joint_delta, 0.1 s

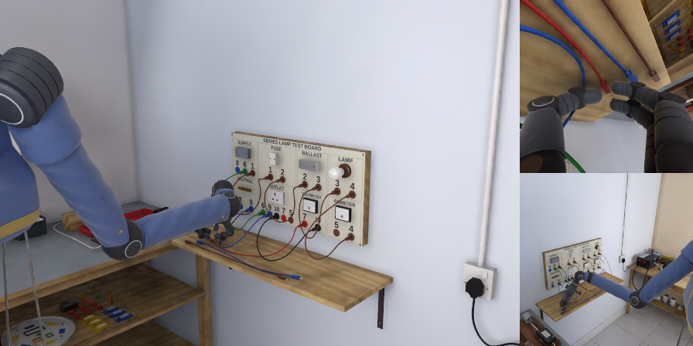R joints 33 -3 28 66 -57 -75 -74, 983 -249 841, 40 36 -84, -34 91 23, 12, tips 0 -18 159, 15 17 160, -15 17 160. Torso joints 887. Base. Camera -832 -1059 1577, 92 31 -24, 32 -95 -1

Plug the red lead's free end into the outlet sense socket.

R495508486491514520494499i500500500m500500500 B500500500
